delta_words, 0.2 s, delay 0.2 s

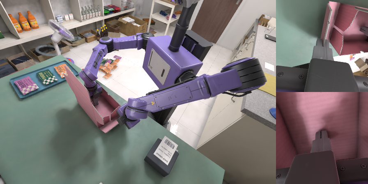R -174 685 486, 9 99 -10, -71 0 -70, 0. L -1 571 310, -25 94 24, -66 -35 67, 2. Base. Camera 1502, 10 74 66, 99 -14 0

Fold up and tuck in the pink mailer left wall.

R left 1 down 10 away 1 tipaway 0 open 5 L left 63 up 27 away 61 tipnear 10 tipright 10 open 76 B500500500
